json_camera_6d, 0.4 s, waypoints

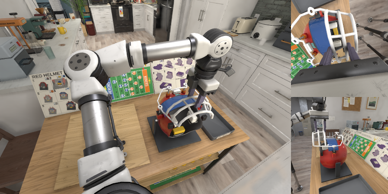R 197 12 499, 0 73 68, 27 66 -70, 45. Base. Head -25 43. Camera 702, 0 -73 -68
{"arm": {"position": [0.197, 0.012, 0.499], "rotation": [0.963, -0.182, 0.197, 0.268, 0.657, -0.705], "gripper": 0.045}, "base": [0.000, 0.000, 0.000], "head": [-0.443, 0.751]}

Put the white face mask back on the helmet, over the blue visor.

{"arm": {"position": [0.197, 0.019, 0.506], "rotation": [0.963, -0.182, 0.197, 0.268, 0.658, -0.704], "gripper": 0.035}, "base": [0.000, 0.000, 0.000], "head": [-0.446, 0.750]}
